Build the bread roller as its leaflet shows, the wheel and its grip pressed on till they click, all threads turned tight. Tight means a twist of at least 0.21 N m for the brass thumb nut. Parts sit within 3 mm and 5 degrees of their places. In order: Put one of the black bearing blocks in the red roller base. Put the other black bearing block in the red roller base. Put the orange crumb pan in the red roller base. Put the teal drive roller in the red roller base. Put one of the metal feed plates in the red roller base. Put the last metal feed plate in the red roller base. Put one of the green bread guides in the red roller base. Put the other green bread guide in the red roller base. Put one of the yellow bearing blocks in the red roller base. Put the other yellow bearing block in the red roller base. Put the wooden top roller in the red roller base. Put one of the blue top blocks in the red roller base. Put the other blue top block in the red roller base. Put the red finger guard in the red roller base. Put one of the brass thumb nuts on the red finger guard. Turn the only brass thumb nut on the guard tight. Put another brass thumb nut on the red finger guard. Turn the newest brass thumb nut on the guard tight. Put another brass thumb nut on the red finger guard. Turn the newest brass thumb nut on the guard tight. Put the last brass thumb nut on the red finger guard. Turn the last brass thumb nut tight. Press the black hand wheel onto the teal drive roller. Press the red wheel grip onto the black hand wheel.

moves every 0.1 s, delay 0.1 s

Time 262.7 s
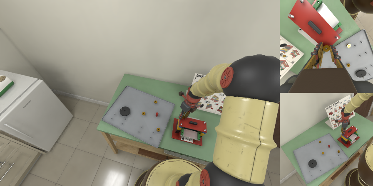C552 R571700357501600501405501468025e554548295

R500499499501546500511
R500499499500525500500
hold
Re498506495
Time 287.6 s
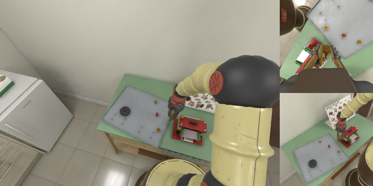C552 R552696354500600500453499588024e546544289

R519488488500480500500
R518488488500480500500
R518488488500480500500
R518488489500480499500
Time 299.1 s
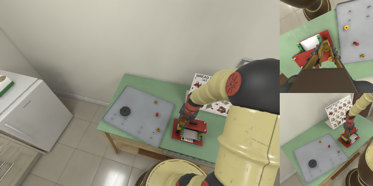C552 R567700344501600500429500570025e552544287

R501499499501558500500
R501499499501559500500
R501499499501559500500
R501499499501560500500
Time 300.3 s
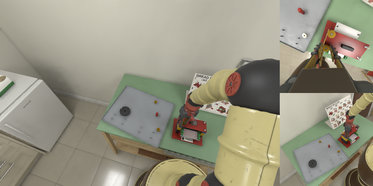C552 R567700344501600500600499491025e551544287

R500499499501560500500
R500499499501559500500
R500499500501559500500
R500499500501559499500
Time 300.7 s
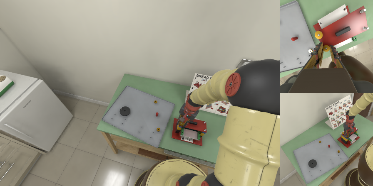C552 R567700344501600500561499421025e552544287

R500499500501560499500
R500499500502559499500
R500499500502559500500
R500499500502559500500
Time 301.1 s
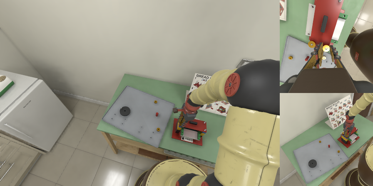C552 R567700344502600500483500401025e551545287

R501499500502560500500
R501499500502560500500
R501499500502560500500
R501499500502559499500
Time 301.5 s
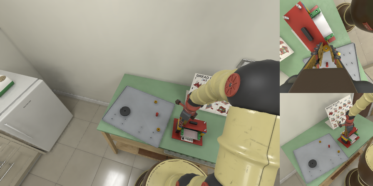C552 R567700344501600500416501446025e552545287

R501499500501559499500
R501499500501547499511
R501499499501526499500
hold
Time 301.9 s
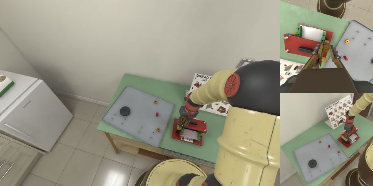C552 R567700344501600500400501506025e552545287

hold
hold
hold
R500498499500487500500
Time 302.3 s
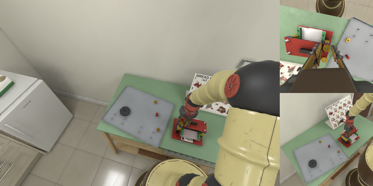C552 R567700344502600501400502506036e551545286

R500498499500466500500
R500498499499448500500
R501499499499442500500
R501499499499441500500
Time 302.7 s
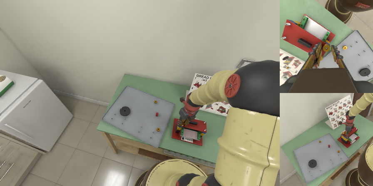C552 R567700344502600500414502448036e551544286

R500499499499441500500
R500499499499441500500
R500499499499441500500
R500499499499441500500
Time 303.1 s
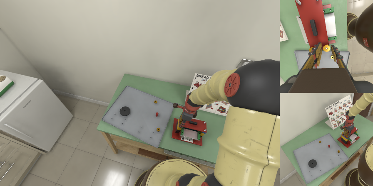C552 R567700344502600500479501402036e551544287

R500498499499440500500
R500498498499440501500
R501499498500441501500
R501499499500441500500
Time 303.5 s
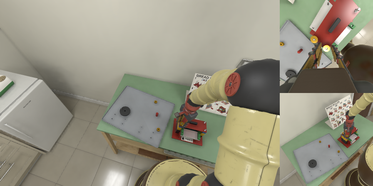C552 R567700344501600501558500418036e552544287

R500499499500441500500
R500498499499441499500
R500499499499441500500
R500498499499441500500
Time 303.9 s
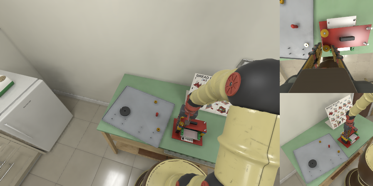C552 R567700344501600501599499487036e552544287

R500499499499441500500
R500499499500441500500
R500499499500440500500
R501498499500441500500
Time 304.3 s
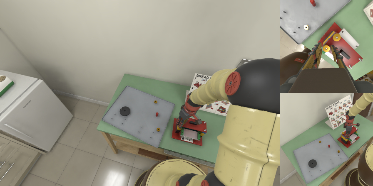C552 R567700344501600501577499564036e552544287

R501498499500441500500
R500499499499441500500
R500499499499440499500
R500499499500441499500
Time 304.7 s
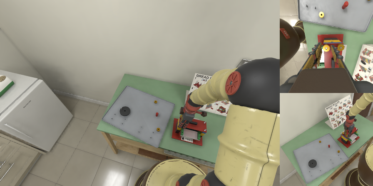C552 R567700344501600500505500600036e552544288

R500498499500441500500
R500498498499441500500
R500498499499441500500
R500499499500453500500
